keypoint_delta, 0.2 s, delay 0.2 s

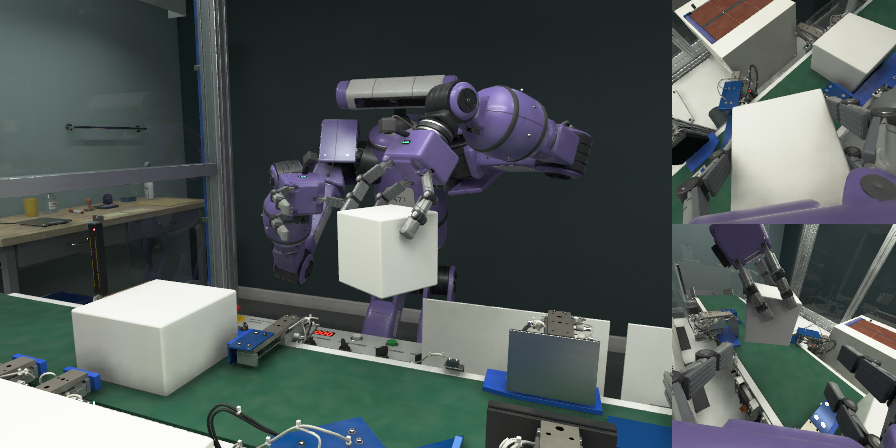R -28 155 931, 35 29 -89, -93 0 -37, 128. L 70 138 771, -51 79 -33, -54 0 84, 115. Camera 1299, 0 17 99, 100 1 0

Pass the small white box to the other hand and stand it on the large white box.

R500500500504500502496500499 L445497538510496518456496524
